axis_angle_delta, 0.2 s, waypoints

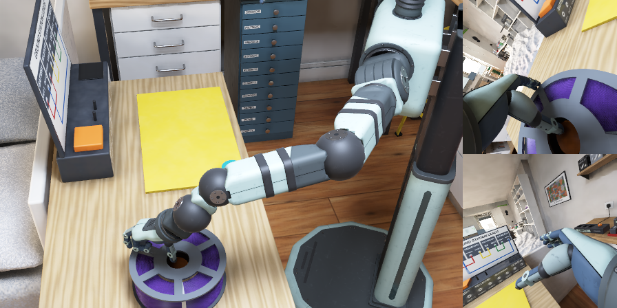R 492 -182 289, 52 81 -28, 86 -47 21, 81, tips 13 -10 103, 18 89 104, 3 90 105, -11 90 102. L 452 624 72, 5 0 -100, -100 7 -5, 81, tips 12 9 103, 20 -88 105, 5 -89 105, -8 -34 55. Base. Camera 74 1264 974, 23 -72 -66, -95 -32 1

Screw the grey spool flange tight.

right position: 0.0 0.0 0.0; rotation: 0.63 -0.77 -0.06 0.1
left position: 0.0 0.1 1.1; rotation: -0.44 -0.02 -0.90 0.6; thumb: 0.0 0.0 0.0; index: 0.0 0.0 0.0; middle: 0.0 -0.1 0.0; ring: 0.0 0.0 -0.1
base: 0.0 0.0 0.0
